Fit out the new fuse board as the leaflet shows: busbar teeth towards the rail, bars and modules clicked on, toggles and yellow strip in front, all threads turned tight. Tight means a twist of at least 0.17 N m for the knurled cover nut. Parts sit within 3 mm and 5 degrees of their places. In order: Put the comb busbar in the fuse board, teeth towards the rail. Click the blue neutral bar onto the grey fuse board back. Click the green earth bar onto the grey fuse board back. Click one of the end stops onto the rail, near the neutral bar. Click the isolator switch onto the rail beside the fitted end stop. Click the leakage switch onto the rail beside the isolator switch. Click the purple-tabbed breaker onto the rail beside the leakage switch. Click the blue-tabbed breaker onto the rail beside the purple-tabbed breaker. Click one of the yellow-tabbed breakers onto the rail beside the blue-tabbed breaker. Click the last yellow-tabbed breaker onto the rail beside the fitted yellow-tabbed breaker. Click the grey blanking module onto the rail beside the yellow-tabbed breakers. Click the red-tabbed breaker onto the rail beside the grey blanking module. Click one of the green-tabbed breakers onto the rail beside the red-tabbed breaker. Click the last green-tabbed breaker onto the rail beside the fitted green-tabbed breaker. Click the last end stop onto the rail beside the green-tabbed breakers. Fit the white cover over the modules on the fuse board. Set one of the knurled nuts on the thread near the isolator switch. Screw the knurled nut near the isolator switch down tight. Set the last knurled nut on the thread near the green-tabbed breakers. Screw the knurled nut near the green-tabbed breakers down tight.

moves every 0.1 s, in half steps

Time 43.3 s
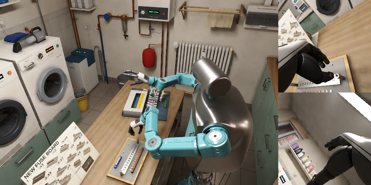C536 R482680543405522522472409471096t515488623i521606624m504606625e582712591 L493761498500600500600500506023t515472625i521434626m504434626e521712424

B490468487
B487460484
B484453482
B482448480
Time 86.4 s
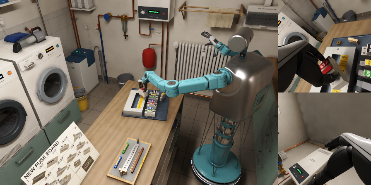C536 R648681708447522582460409499096t515488623i521606624m504606625e754712673 L504753614500600500564500423021t515479624i515426625m505460564e554695532

hold
B500501501
B498506505
B496515513
B493525523
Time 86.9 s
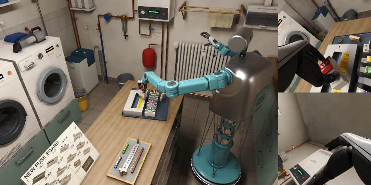C536 R644681705446522581460408498096t515488623i521606624m504606625e750712672 L502753609500600499565500424021t515479624i515426625m505460564e553695527

B489535532
B486544540
B484551546
B482556551
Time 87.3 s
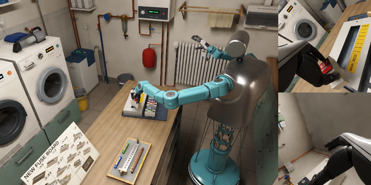C536 R617681683437522574460409493096t515488623i521606624m504606625e727712663 L488753570500600499574500433021t515479624i515426625m505460564e548695496

B481559555
B480561557
B479562557
L502498500 B480560555
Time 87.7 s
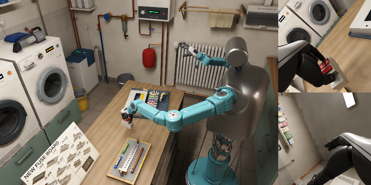C536 R583681645425522562462409486096t515488623i521606624m504606625e694712645 L475753511500600500584500446021t515479624i515426625m505460564e548695449

B481557552
B483552548
B486545542
B489537534
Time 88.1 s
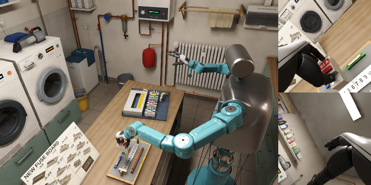C536 R560680607416522550464409481096t515488623i521606624m504606625e670712624 L473753459500600500591500460021t515479624i515426625m505460564e554695409

B491528526
B494518517
B498508508
hold
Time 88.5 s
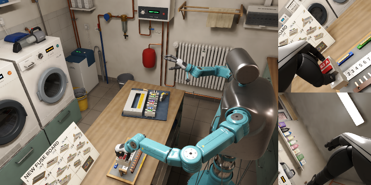C536 R552680592414522545465409479096t515488623i521606624m504606625e661712616 L474753440500600500594500465021t515479624i515426625m505460564e558695394

hold
hold
hold
hold
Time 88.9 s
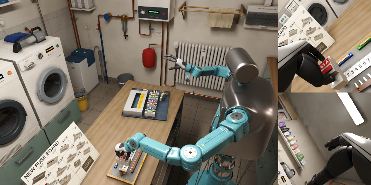C536 R552681594414522545465409479096t515488623i521606624m504606625e661712616 L474753441500600500594500465021t515479624i515426625m505460564e558695394

hold
hold
hold
hold
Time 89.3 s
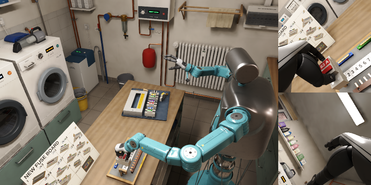C536 R552681593414522545465409479096t515488623i521606624m504606625e661712616 L474753441500600500594500465021t515479624i515426625m505460564e558695394

Le502512500
Le504526502
Le506532505
L500498500e505534507
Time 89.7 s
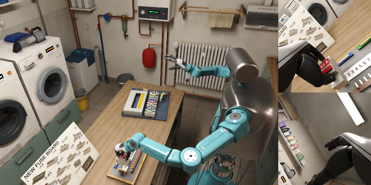C536 R552681593414522545465409479096t515488623i521606624m504606625e661712616 L474753441500600500594500465021t515479624i515426625m505460564e558700395

Le505536509
Le505536511
Le507536513
Le506536517
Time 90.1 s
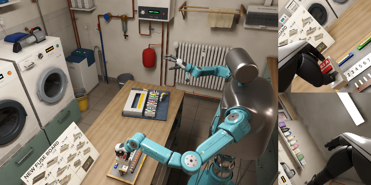C536 R552681593414522545465409479096t515488623i521606624m504606625e661712616 L474753441500600500594500465021t515479624i515426625m505460564e560708397

Le506536519
Le506538523
Le505538525
Le505536529
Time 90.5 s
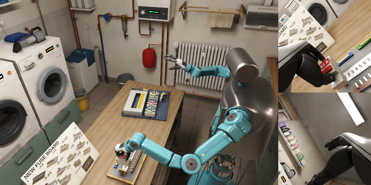C536 R552681593414522545465409479096t515488623i521606624m504606625e661712616 L474753441500600500594500465021t515479624i515426625m505460564e561716402

Le503530526
hold
hold
hold
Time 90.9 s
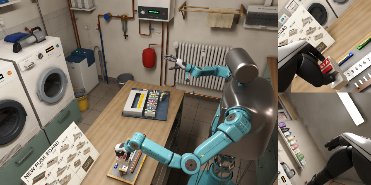C536 R552681593414522545465409479096t515488623i521606624m504606625e661712616 L474753441500600500594500465021t515479624i515426625m505460564e561719405

L501518508500502500500
L502540514502502500500
L503558510502502500500
L502560502
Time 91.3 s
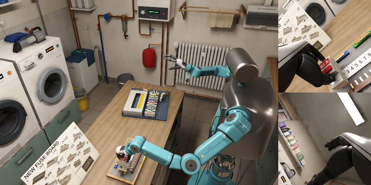C536 R552681594414522545465409479096t515488623i521606624m504606625e661712616 L474762443500600501593500463021t515479624i515426625m505460564e563722406

L502550500
L502534500
L500514500
hold
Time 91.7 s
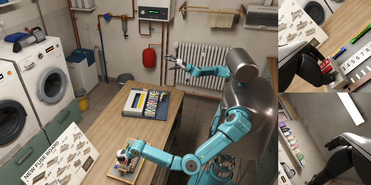C536 R552681593414522545465409479096t515488623i521606624m504606625e661712616 L475769443500600501593500463021t515479624i515426625m505460564e564725407

hold
L500498500
hold
L498500498
L498502496502500500500
L498506496
L500510498
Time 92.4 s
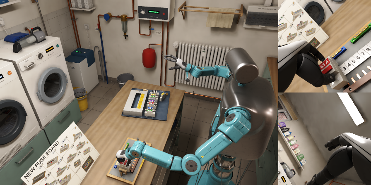C536 R552681593414522545465409479096t515488623i521606624m504606625e661712616 L474769442500600502593500463021t515479624i515427625m505460564e564725407

L500512500
L500516500
L500518500500500498500
L500522500
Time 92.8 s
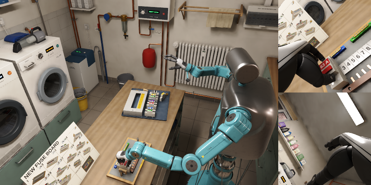C536 R553681593414522545466409479096t515488623i521606624m504606625e661712616 L474771442500600502593501464021t515480624i515427625m505460564e564725408

L500522500
L500522500
hold
L502516500
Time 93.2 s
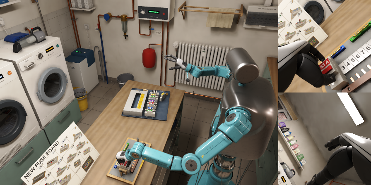C536 R553681594414522545466409479096t515488623i521606624m504606625e661712616 L474772442501600502593500464022t515480624i515427625m505460564e564725408

L502512500
L502504500
L500500500
hold
